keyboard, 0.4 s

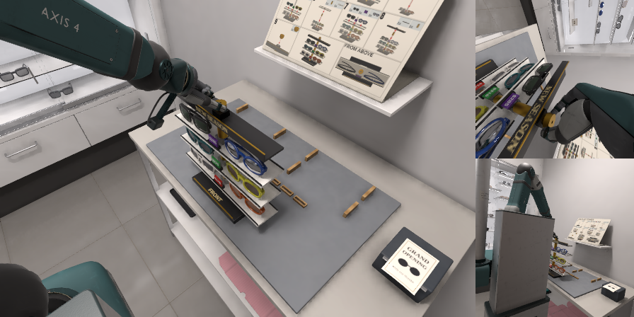R -60 371 546, 69 69 21, -40 13 91, 16, tips 15 24 125, 15 67 126, 6 43 74. Base. Camera 712, -2 71 70, 100 3 0

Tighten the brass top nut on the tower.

> d2 r2 w1 i1 e23 j23 x16 thumb 1 13 -4 index 2 -11 -4 middle 0 0 -4
